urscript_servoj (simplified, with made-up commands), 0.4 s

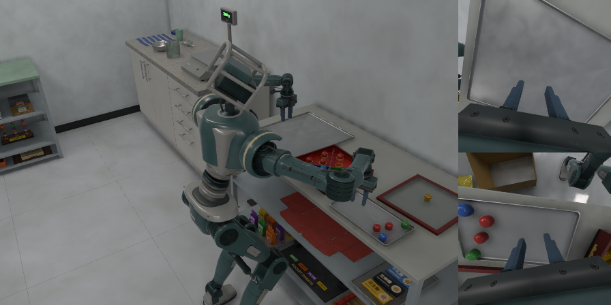R joints 108 78 -117 112 -90 81 11, 388 -388 70, 0 -1 -100, -37 93 -1, 36. L joints 96 49 -94 87 -86 90 139, 519 281 132, 1 0 -100, 98 20 1, 43. Torso joints 338. Base. Camera -672 -1299 1118, 40 76 -52, 87 -49 -5
right: servoj([1.8812, 1.3690, -2.0340, 1.9541, -1.5782, 1.4062, 0.1969])
right: rq_move(171)
left: servoj([1.6796, 0.8512, -1.6474, 1.5112, -1.5009, 1.5716, 2.4344])
left: rq_move(156)
set_torso([0.338])
set_base([0.000, 0.000, 0.0000])

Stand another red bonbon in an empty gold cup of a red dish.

right: servoj([1.8511, 1.5019, -2.0033, 1.7812, -1.5966, 1.4254, -0.1005])
set_base([0.000, 0.000, -0.0001])
